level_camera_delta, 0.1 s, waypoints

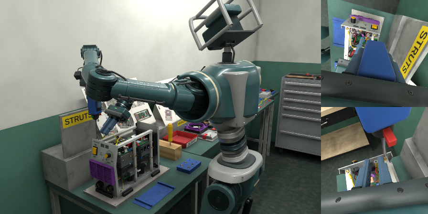R -243 398 1100, -52 64 -56, -73 0 68, 15. L -277 279 1100, 0 100 0, -81 0 59, 43. Base. Camera 1480, 0 26 97, 100 2 0

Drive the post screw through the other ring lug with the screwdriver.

R500500501 L501502500499500500489 B500500500
